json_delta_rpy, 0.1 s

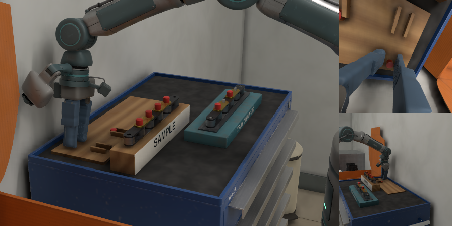R 751 167 22, 1 21 -98, 6 98 21, 24. Base. Camera 177 1174 558, 29 -88 -38, -95 -32 1

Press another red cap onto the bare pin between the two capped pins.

{"arm": {"position": {"x": -0.2, "y": -0.1, "z": -0.9}, "grip": 0.00}}
